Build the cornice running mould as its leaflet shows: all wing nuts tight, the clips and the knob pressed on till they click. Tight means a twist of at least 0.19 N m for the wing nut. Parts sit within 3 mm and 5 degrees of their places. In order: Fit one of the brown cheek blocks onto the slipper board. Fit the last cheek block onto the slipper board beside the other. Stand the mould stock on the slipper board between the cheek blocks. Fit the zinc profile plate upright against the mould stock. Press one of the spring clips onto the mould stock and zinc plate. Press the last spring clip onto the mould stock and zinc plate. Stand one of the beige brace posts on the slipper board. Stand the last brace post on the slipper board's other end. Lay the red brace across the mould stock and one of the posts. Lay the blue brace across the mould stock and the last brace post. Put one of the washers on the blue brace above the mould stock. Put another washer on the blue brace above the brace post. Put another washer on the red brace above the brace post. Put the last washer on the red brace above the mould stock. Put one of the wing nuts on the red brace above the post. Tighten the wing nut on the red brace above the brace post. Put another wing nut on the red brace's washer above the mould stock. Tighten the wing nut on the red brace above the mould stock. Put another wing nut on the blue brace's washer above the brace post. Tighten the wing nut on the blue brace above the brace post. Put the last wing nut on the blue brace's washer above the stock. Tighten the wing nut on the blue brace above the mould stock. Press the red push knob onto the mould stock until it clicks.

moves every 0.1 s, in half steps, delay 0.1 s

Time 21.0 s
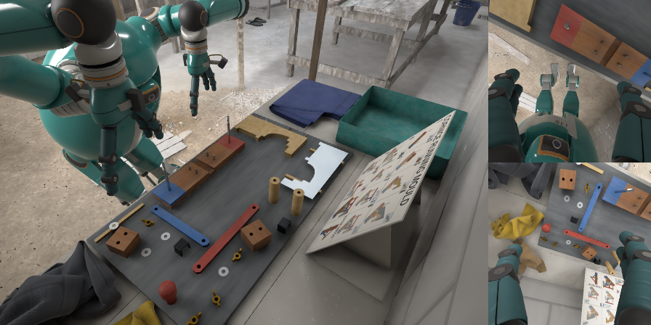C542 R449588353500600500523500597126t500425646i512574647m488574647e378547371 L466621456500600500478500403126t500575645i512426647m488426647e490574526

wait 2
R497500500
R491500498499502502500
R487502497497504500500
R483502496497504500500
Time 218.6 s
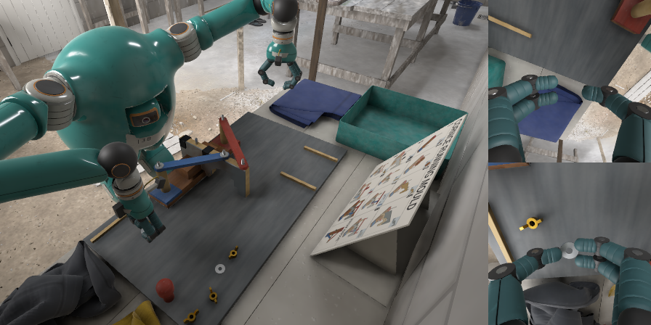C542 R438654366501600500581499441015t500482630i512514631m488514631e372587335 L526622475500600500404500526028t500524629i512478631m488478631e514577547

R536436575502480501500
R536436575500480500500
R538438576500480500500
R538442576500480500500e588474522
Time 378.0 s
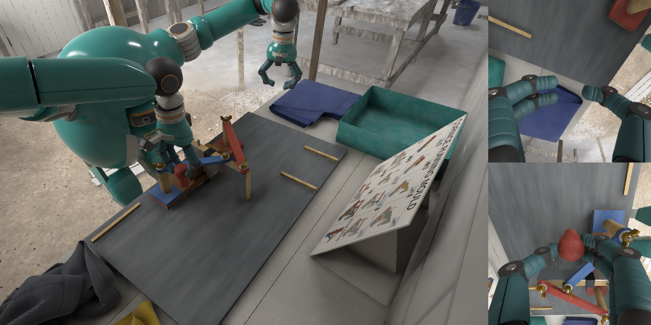C542 R460623388500600499416501555025t500479644i512521646m488521646e397552351 L526622475500600500404500526028t500524629i512478631m488478631e514577547

R508470596503470500500
R507476597502470501500
R508482599502470501500e558492536
R508488599501470498500
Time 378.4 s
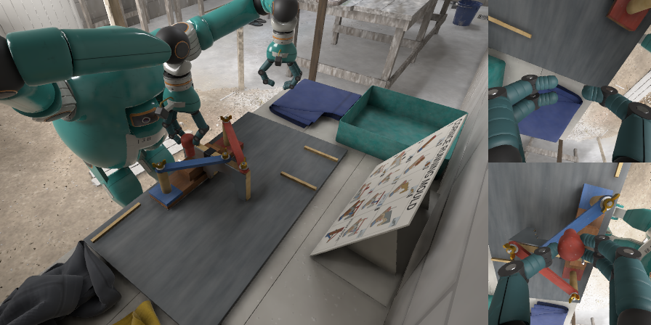C542 R462617410500600499406500534025t500479644i512521646m488521646e408548359 L526622475500600500404500526028t500524629i512478631m488478631e514577547

R508496593501472498500
R506504583500474500500
R505518559502482501500
R504526532503490500500
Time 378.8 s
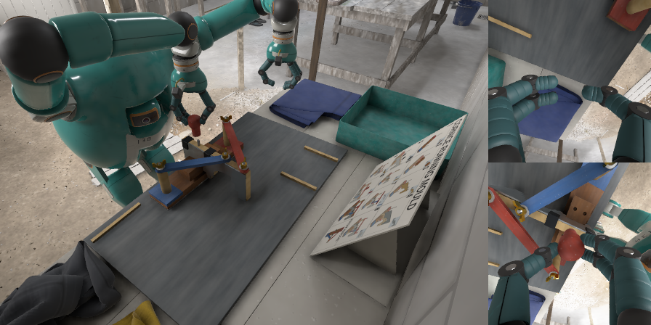C542 R463619427500600499401500516025t500479644i512521646m488521646e420547368 L526622475500600500404500526028t500524629i512478631m488478631e514577547

R501520511
hold
R500500500500500500500
hold
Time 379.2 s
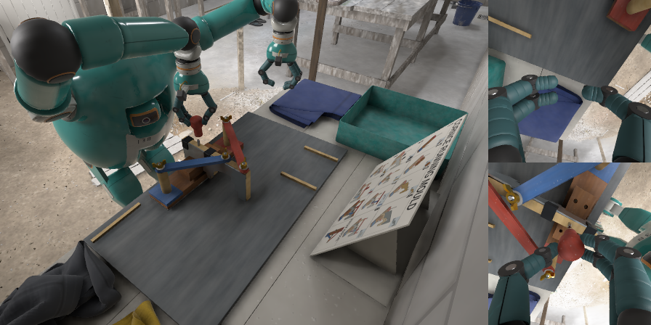C542 R463621429500600500401500514025t500479644i512521646m488521646e421548369 L526622475500600500404500526028t500524629i512478631m488478631e514577547

R500500497
R500506487500500503500
R501510480
R500508484500500503500t500522491
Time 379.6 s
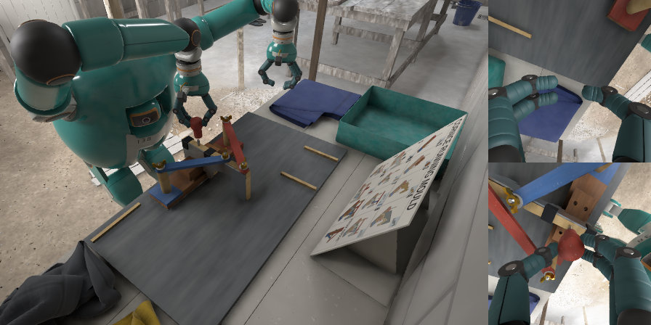C542 R463622427499600500401499514025t500479644i512521646m488521646e421549367 L526622475500600500404500526028t500524629i512478631m488478631e514577547

R500506494
R500508500
R500510503
R500510500
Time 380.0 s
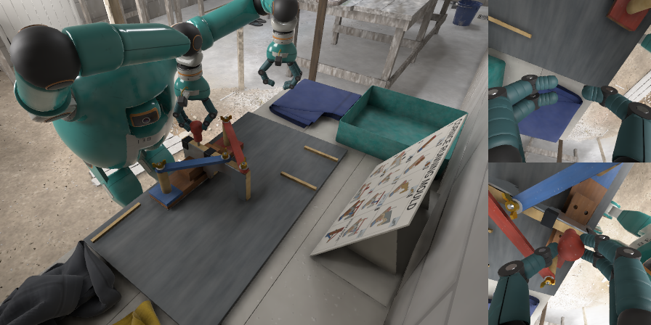C542 R463624426498600500401498514025t500479644i512521646m488521646e421550367 L526622475500600500404500526028t500524629i512478631m488478631e514577547

R500512500
R500516500
R500516500
R500514500
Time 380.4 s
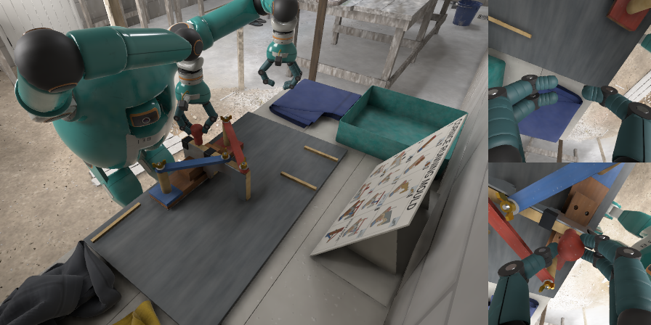C542 R463627426498600500401498514025t500479644i512521646m488521646e422552367 L526622475500600500404500526028t500524629i512478631m488478631e514577547

R500512500
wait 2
R500506500
R500510500
R500514500
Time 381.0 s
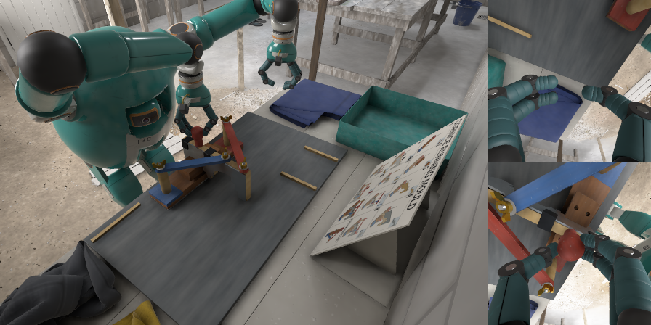C542 R463629426499600500401499514025t500479644i512521646m488521646e423552367 L526622475500600500404500526028t500524629i512478631m488478631e514577547

R500518500
R498522499
R500524500t500524490m500482494
hold
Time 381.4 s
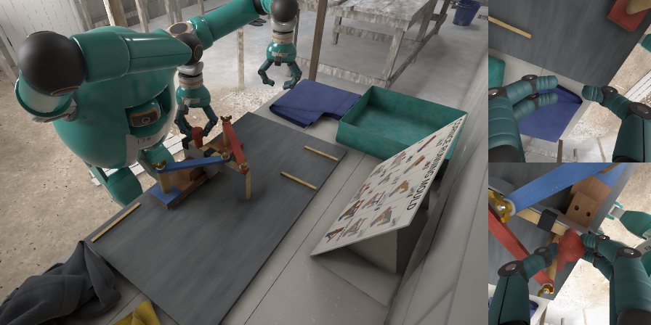C542 R463629426499600500401499514024t500479644i512521645m488521645e423552367 L525622475500600500404500526028t500524629i512478631m488478631e514577547

Rt500525488i500479493m500480493
hold
Rt500526488m500479493
Rt500527487i500477492m500478492
R500516500t500528487m500477492
R500510500i500476491e500496503
R500502500
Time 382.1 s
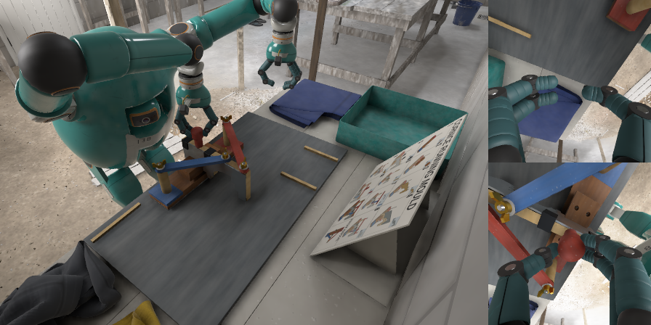C542 R463629426498600500401498514024t500480644i512521645m488521645e423552367 L526622475500600500404500526028t500524629i512478631m488478631e514577547

R500494500
R500494500
Rt500528487i500477492
hold
Rt500526488i500479492m500479492
Rt500525489i500480493m500480493
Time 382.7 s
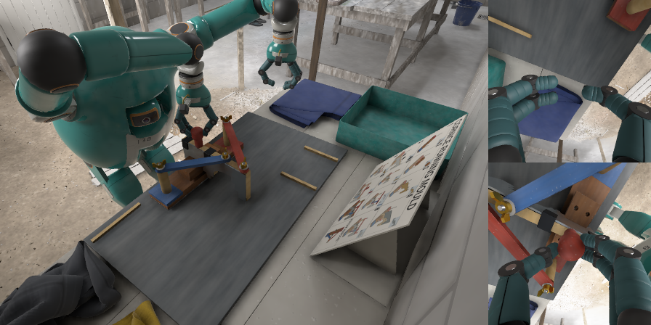C542 R463629426498600500401498514027t500478645i512522646m488522646e423551367 L526622475500600500404500526028t500524629i512478631m488478631e514577547

R500498500t500524490i500481493m500481493
R500500500t500518493i500486495m500486495
Rt500506498i500495499m500495499
Rt500499500i500501500m500501500
Rt500498500i500502500m500502500
Rt500497500i500503500m500503500
Rt500496500i500504500m500504500
Rt500492500i500508500m500508500
Ri500506500
hold
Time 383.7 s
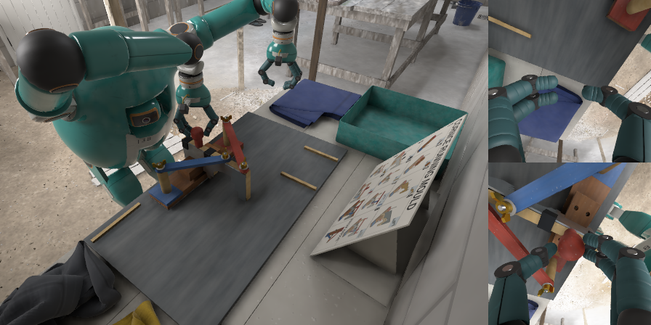C542 R463629426498600500401498514039t500472645i512528647m488528647e423551367 L526622475500600500404500526028t500524629i512478631m488478631e514577547

Rt500498501m500502500
hold
hold
R500480500t500491500i500509500m500509500
R498460493t500488500i500512500m500512500
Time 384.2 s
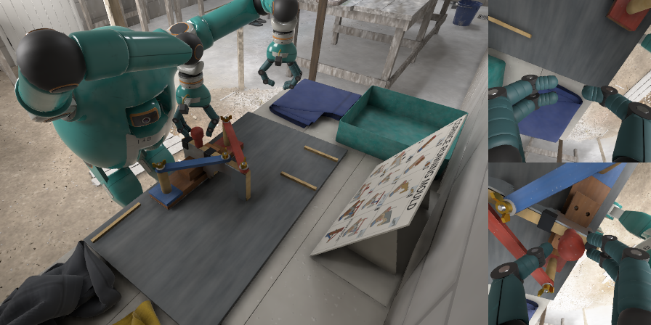C542 R463628426498600500401498514046t500468646i512531647m488531647e422551367 L526622475500600500404500526028t500524629i512478631m488478631e514577547

R491456467
R483462436
R475478411
R472494400
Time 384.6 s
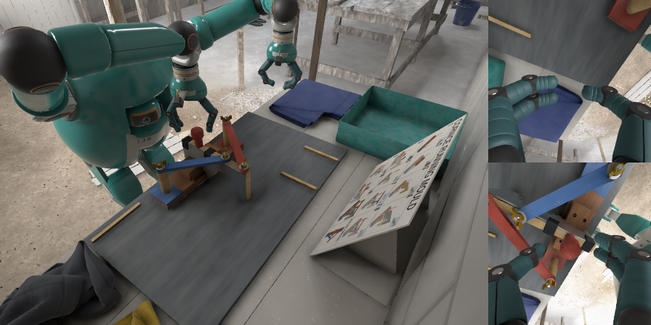C542 R461619416499600500401499514068t500457646i512542647m488542647e411551359 L526622475500600500404500526028t500524629i512478631m488478631e514577547

R471502397498500499500e420520446
R471504397e418518455
R473504396
R473506396500500500500
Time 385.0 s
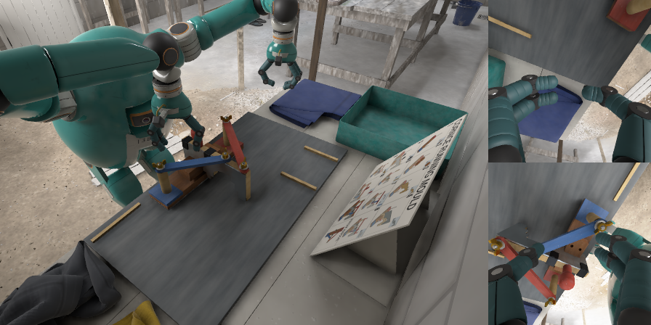C542 R454620394500600500401500514069t500456646i512542647m488542647e393556348 L526622475500600500404500526028t500524629i512478631m488478631e514577547

R473504402
R474504410
R481506429498500499500
R487508450
